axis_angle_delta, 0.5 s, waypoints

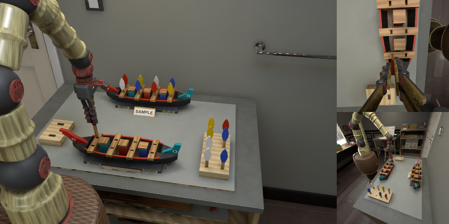R 499 24 201, -1 0 -100, -100 2 1, 6. Base. Camera -439 -461 966, 79 14 -59, 16 -99 -1

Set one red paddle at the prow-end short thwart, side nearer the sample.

position: 0.0 0.0 -1.3; gripper: 0.0
